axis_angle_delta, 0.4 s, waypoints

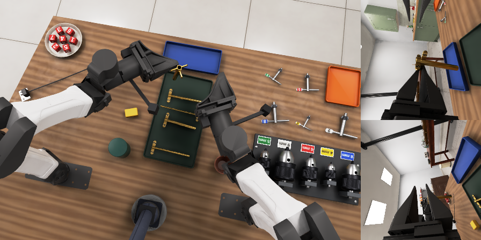R 384 -131 184, 88 48 -1, -3 3 -100, 24. L 405 2 169, 65 -74 -15, -3 17 -98, 8. Camera 92 -77 943, 21 4 -98, 19 -98 0

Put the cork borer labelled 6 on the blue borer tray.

right position: 3.0 -8.5 0.1; rotation: 0.00 0.00 -1.00 14.1; gripper: 2.3
left position: 5.0 -2.6 0.1; rotation: 0.99 -0.16 0.04 21.3; gripper: 0.0
